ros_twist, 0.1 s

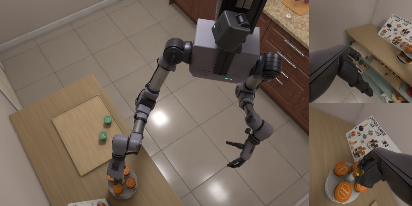R 574 -387 191, 0 1 -100, 100 -4 0, 23, tips 14 27 124, 22 66 126, 5 65 125, -12 41 57, -27 38 53. L 357 142 208, -2 -72 -69, -95 -20 23, 96, tips 15 12 123, 26 -105 124, 5 -106 125, -16 -106 122, -40 -102 103. Base. Camera 928 -177 1614, -49 -7 -87, -18 98 2

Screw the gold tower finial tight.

right_twist: {linear: {x: -0.001, y: 0.004, z: -0.001}, angular: {x: -0.02, y: -0.02, z: -1.50}}
right_gripper: {position: 0.008}
right_thumb: {thumb_x: 0.000, thumb_y: 0.000, thumb_z: 0.000}
right_index: {index_x: 0.000, index_y: 0.000, index_z: 0.000}
right_middle: {middle_x: 0.000, middle_y: 0.012, middle_z: 0.009}
right_ring: {ring_x: 0.000, ring_y: 0.000, ring_z: 0.000}
right_little: {little_x: 0.000, little_y: 0.000, little_z: 0.000}
left_twist: {linear: {x: 0.000, y: 0.000, z: 0.000}, angular: {x: 0.00, y: 0.00, z: 0.00}}
left_gripper: {position: 0.096}
left_thumb: {thumb_x: 0.000, thumb_y: 0.000, thumb_z: 0.000}
left_index: {index_x: 0.000, index_y: 0.000, index_z: 0.000}
left_middle: {middle_x: 0.000, middle_y: 0.000, middle_z: 0.000}
left_ring: {ring_x: 0.000, ring_y: 0.000, ring_z: 0.000}
left_little: {little_x: 0.000, little_y: 0.000, little_z: 0.000}
cmd_vel: {linear: {x: 0.000, y: 0.000}, angular: {z: 0.00}}
